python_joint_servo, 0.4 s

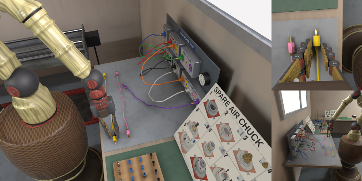R joints 35 -18 51 117 -22 22 87, 315 -247 788, 5 -21 -98, -98 20 -9, 22. Torso joints 89. Base. Camera 256 -801 1506, 24 71 -66, 91 -40 -9
arm.servo_j([0.613, -0.316, 0.891, 2.045, -0.388, 0.383, 1.517])
arm.gripper.move(0.022)
torso.move(0.089)
base.move(0.000, 0.000, 0.000)

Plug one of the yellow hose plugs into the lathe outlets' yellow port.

arm.servo_j([0.615, -0.309, 0.904, 2.037, -0.401, 0.369, 1.524])
